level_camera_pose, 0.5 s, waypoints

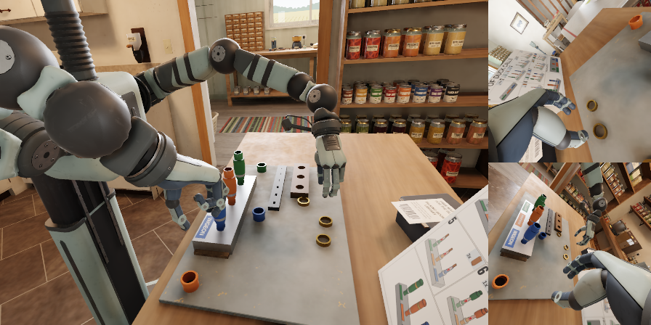R -85 243 319, 0 100 1, 75 -1 66, 34, tips 13 16 105, 20 62 105, 5 62 105, -8 34 56. L 159 342 529, -1 100 0, -6 0 100, 39, tips 12 -14 104, 20 -65 105, 6 -66 105, -9 -34 55. Base. Camera 460, -3 45 89, 100 8 0
R479561330500600501575499566034t500500500i500500500m500500500r500500500 L540586382499600500494500600039t500500500i500500500m500500500r500500500 B500500500

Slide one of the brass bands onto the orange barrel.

Ri500500501 L542606382500600499493501600040i500501500
